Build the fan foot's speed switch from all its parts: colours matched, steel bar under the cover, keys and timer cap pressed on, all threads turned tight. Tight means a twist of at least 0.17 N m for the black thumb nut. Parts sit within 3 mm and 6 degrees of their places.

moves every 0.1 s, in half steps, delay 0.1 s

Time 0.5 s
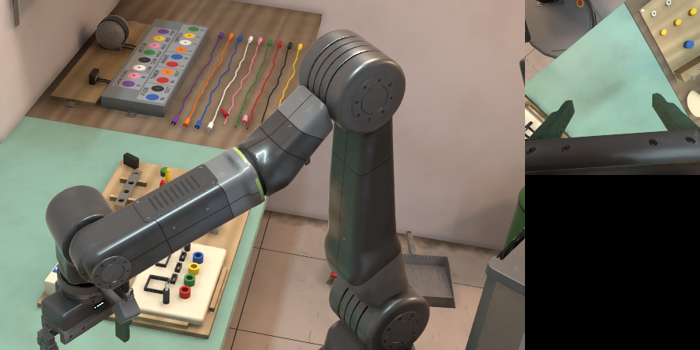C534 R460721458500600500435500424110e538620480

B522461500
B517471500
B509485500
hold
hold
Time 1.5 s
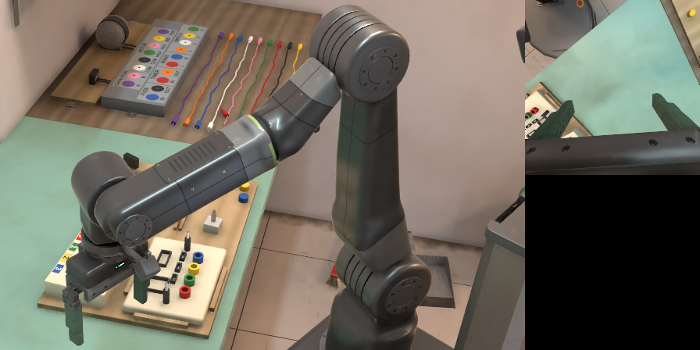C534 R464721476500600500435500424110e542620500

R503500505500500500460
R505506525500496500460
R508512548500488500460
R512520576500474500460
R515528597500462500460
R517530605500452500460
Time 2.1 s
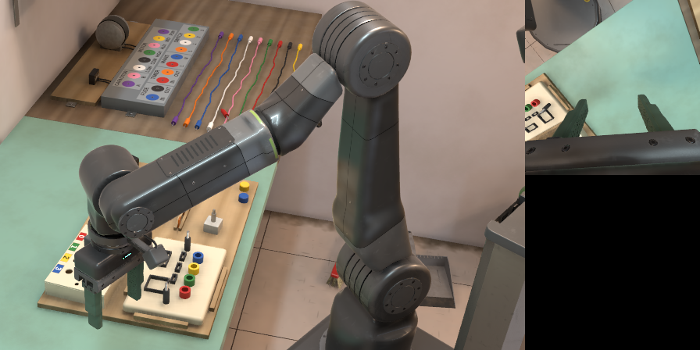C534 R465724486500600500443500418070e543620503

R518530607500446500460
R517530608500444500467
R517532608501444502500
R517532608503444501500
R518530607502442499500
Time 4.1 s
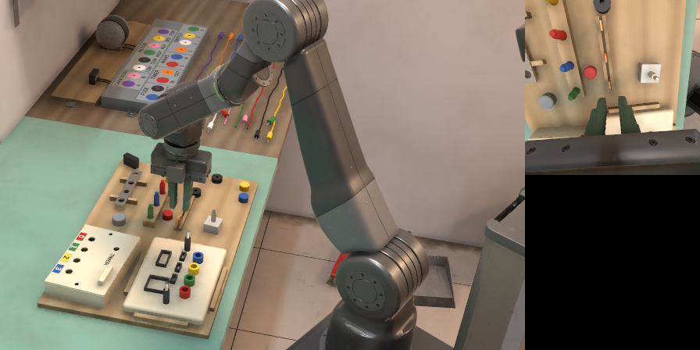C534 R481760599500600500598500480016e521634550

hold
R501498497503500501500
hold
hold
hold
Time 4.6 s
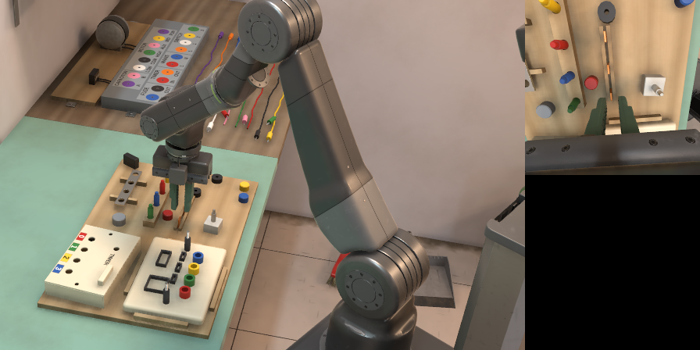C534 R481763602500600500598500482016e519636552

hold
hold
R501498497
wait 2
R502498499
hold
R502508499
R499526498
R499536498
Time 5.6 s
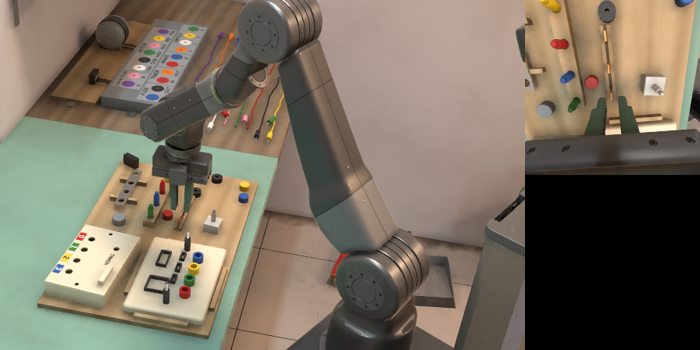C534 R481763602500600500598500482016e519636553

R501538497
R501526497
hold
R502500499
hold
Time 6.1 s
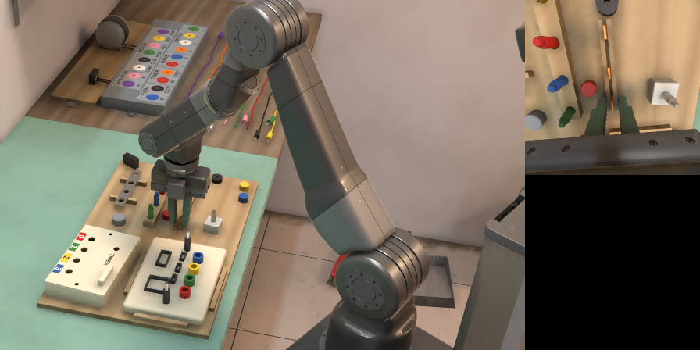C534 R481771601500600500598500482016e515640555

hold
R502498499500500500484
hold
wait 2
R502488499
R502466499
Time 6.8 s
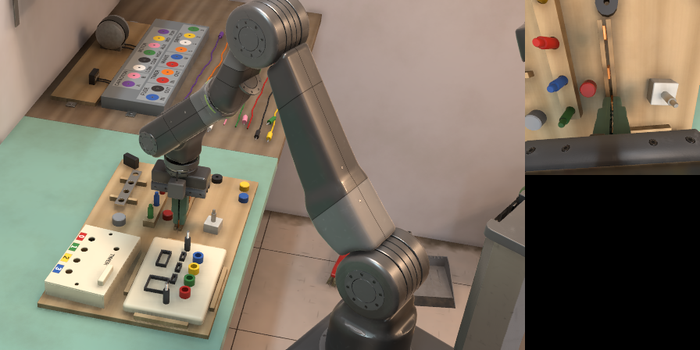C534 R481771602500600500598500482002e515640555

R502436495
R502412487
R501412465
R500434431
R501464403
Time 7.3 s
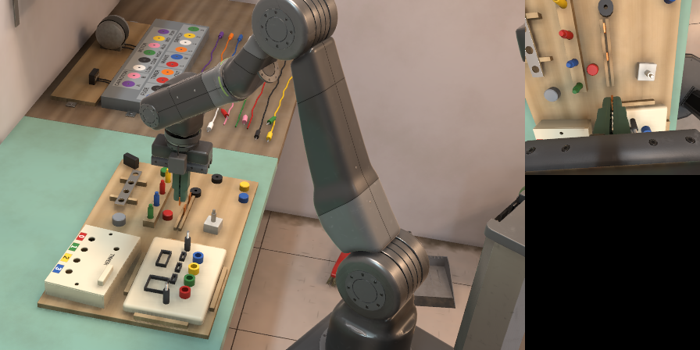C534 R481751593500600500598500482002e526629543

R501488392
R502502389
R503508391
R503516395
R503532402
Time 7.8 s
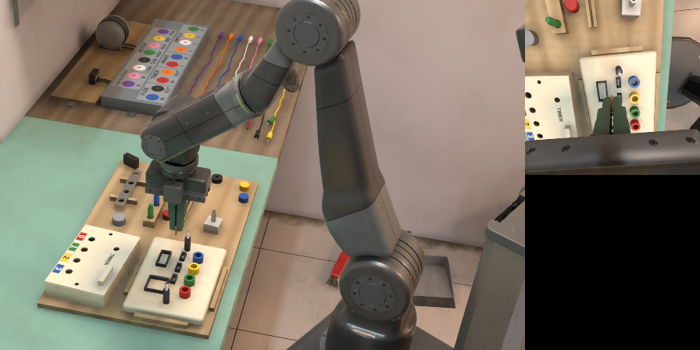C534 R481751567500600501598500482002e531624531

R502544426
R502546462
R501536490
hold
hold
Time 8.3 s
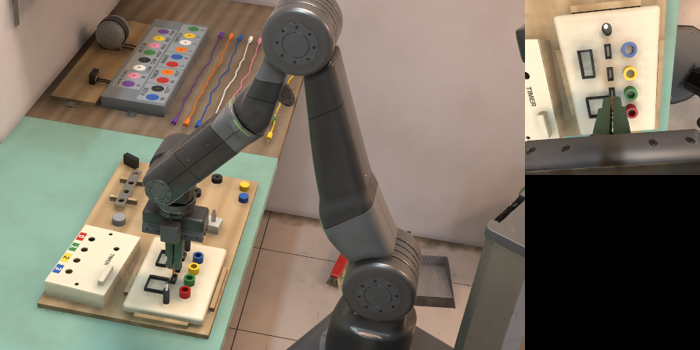C534 R482761554500600500598500482002e526626526

hold
R502500499
R502504499500498500500
R501510502
R501516502
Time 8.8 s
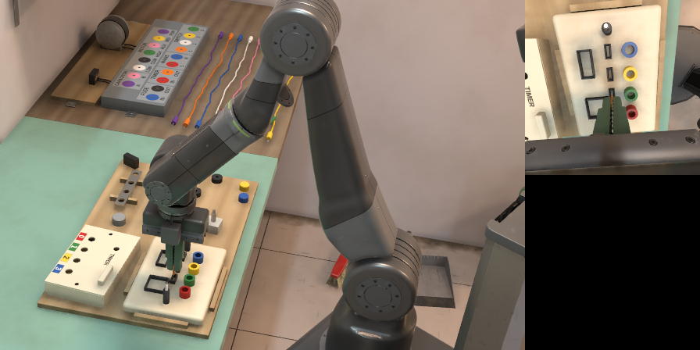C534 R482762554500600500599500483002e525626526

R502520499
R502522499
R500524500
R502522499
hold
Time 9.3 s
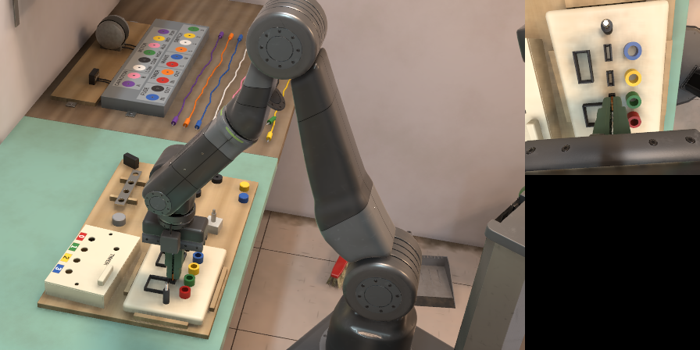C534 R482766554500600500599500483002e520628527

R502512499
R502506499
R502502499
hold
hold
R502502499498500501513
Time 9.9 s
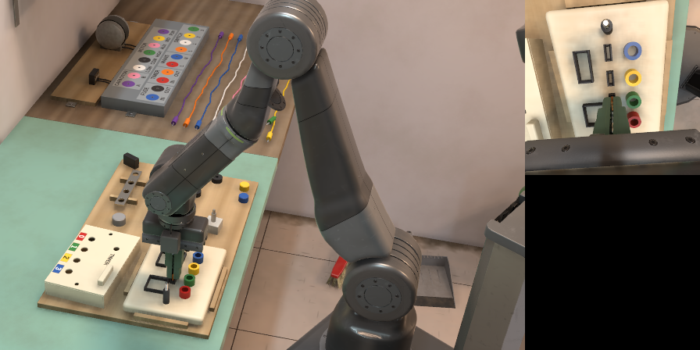C534 R482766554500600500599500483002e521628527

hold
hold
hold
hold
hold
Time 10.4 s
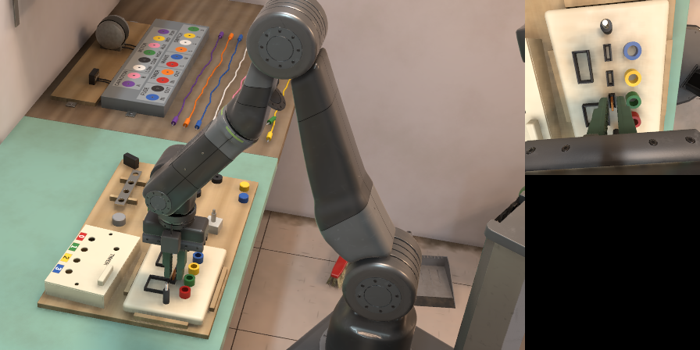C534 R482767554500600500599500483015e520628527

R501486502
R502462503
R504444519
R503436546
R503448576
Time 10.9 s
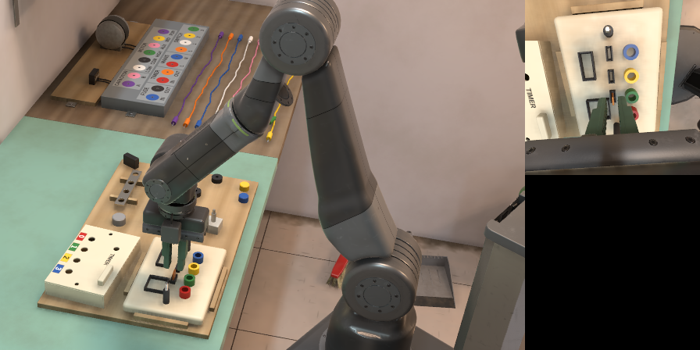C534 R482760555499600500599501483015e527625527

R504474598
R503496608
R504506610
R505510612502500499500
R505510612
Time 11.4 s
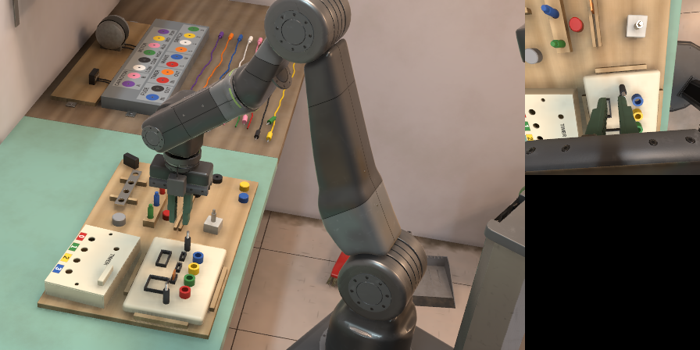C534 R482753581499600499599500483015e528627538

R503516608
R503526604
R503534583
R505538550
R505530520
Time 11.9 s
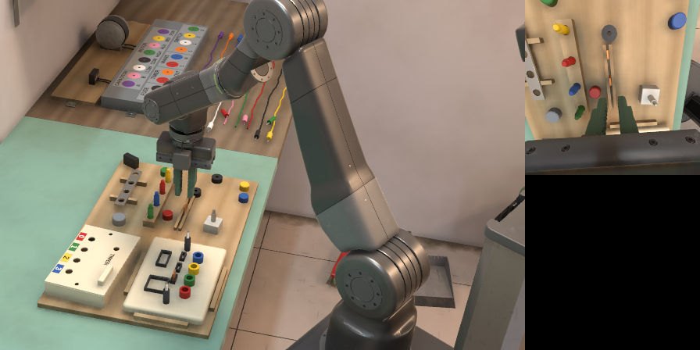C534 R482760610500600499599500483015e521636556

R500514504
hold
hold
hold
R501514497
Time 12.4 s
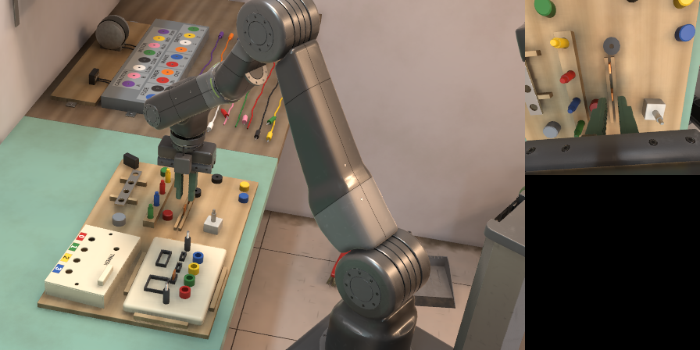C534 R483764613500600500599500483015e519639559

R501530497
R501534497
R501530497
R502516499
R502504499
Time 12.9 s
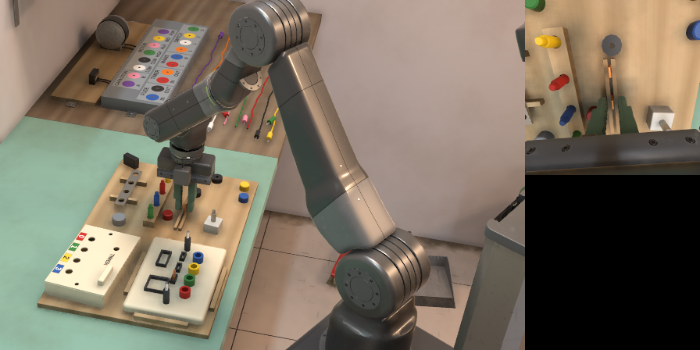C534 R482771612500600500599500483015e516642562

hold
hold
R502498499500500500485
hold
hold
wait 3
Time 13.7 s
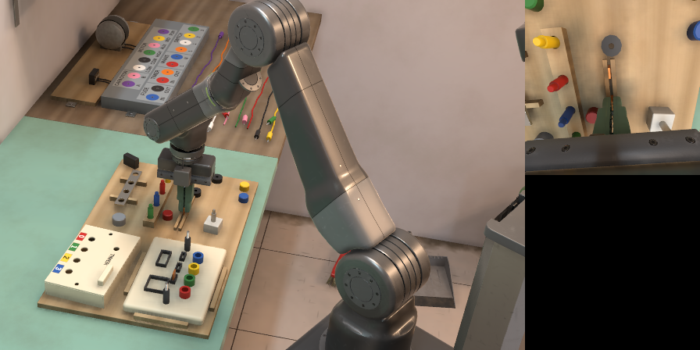C534 R483771613500600500599500483002e516643562

R501486497
R501464497
R500438491
R500416479
R500418452
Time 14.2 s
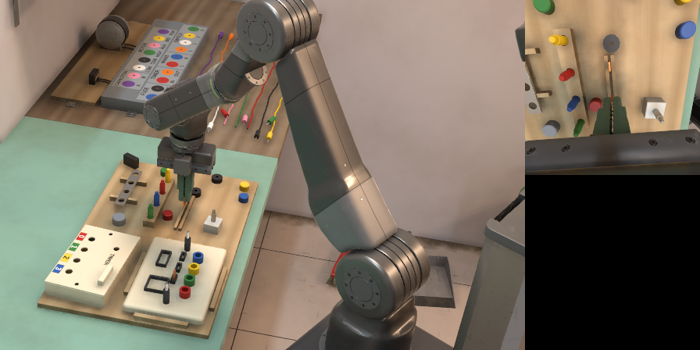C534 R482762611500600500599500483002e519639559

R501444419
R501470399
R500488390
R501498387
R502502389500502500500
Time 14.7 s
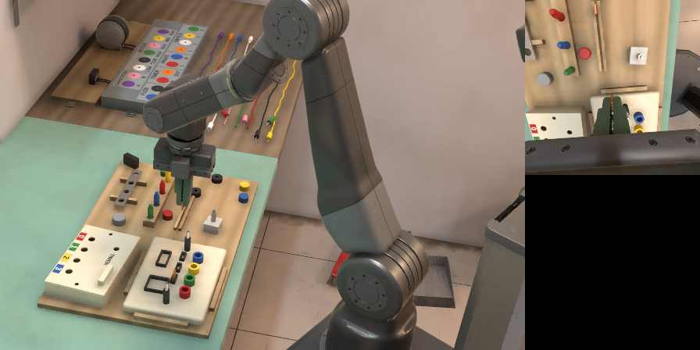C534 R483751587500600500599500483002e528628541

R502512393
R502526401
R502538426
R500544463
R501536490
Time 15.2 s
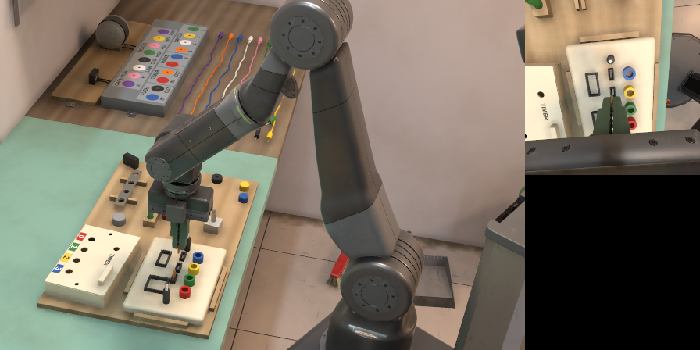C534 R483758562500600501598500482002e529625529

R502516499
hold
hold
hold
R501508502
R501516502
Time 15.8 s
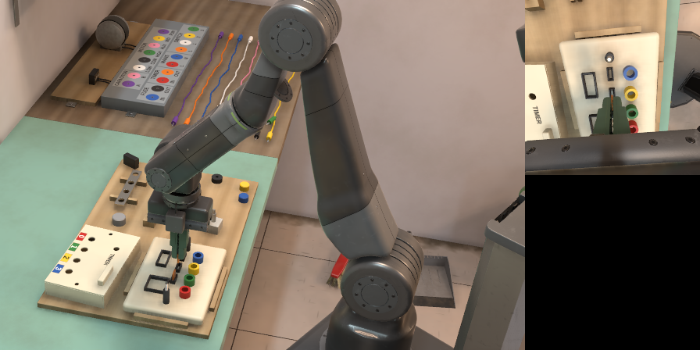C534 R483761562500600500598500482002e525626530

R503520501500498500500
R502520499
R502522499
R502522499
R502518499
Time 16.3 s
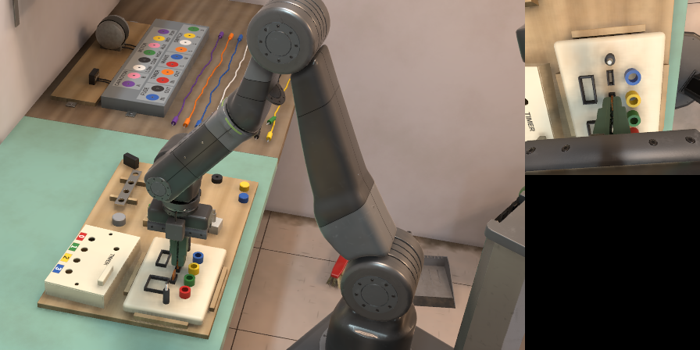C534 R483766562500600500599500483002e521629532

hold
R502510499
R502504499
R502502499
hold
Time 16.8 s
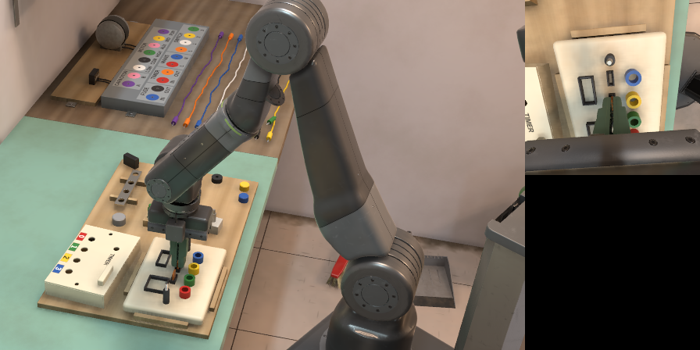C534 R483766562500600500599500483002e521629532

hold
R502502499498500501513
hold
hold
hold
hold
